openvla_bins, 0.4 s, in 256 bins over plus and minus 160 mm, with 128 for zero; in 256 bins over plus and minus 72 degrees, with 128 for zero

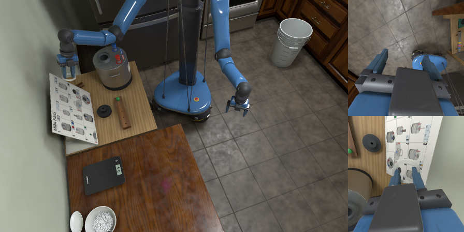R -588 -227 1257, -23 76 62, -76 26 -60, 33. L 375 -24 1372, 3 53 85, -95 -24 18, 94. Base. Camera 1250, -3 -53 -85

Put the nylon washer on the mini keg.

128 128 128 128 128 128 96 128 128 128 128 128 128 255 150 162 128
